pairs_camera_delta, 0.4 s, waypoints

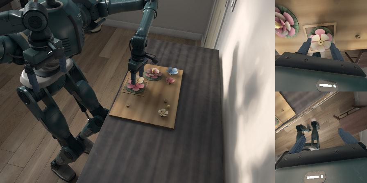R -283 -44 780, -5 74 67, -49 56 -67, 110. L -2 -65 1215, -4 75 66, -52 55 -66, 64. Base. Camera 832, 5 -74 -67

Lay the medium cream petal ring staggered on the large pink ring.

R: position x=+0 y=-1 z=+0 | L: position x=-7 y=+3 z=+6 rotation rx=+0.1 ry=-0.2 rz=+0.2 grip=-1
